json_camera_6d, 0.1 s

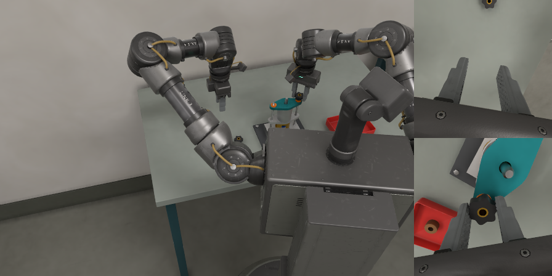R 347 -159 1436, 4 67 74, -84 -38 39, 32. L 49 -123 1371, 4 66 75, 23 72 -65, 38. Base. Camera 1172, -4 -67 -74
{"right": {"position": [0.347, -0.159, 1.436], "rotation": [-0.540, 0.640, -0.546, -0.840, -0.379, 0.388], "gripper": 0.032}, "left": {"position": [0.049, -0.123, 1.371], "rotation": [0.973, -0.194, 0.122, 0.225, 0.721, -0.655], "gripper": 0.038}, "base": [0.000, 0.000, 0.000]}

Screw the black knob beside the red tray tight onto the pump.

{"right": {"position": [0.346, -0.160, 1.435], "rotation": [-0.486, 0.665, -0.567, -0.873, -0.342, 0.347], "gripper": 0.023}, "left": {"position": [0.048, -0.123, 1.371], "rotation": [0.973, -0.194, 0.121, 0.225, 0.721, -0.655], "gripper": 0.038}, "base": [0.000, 0.000, 0.000]}
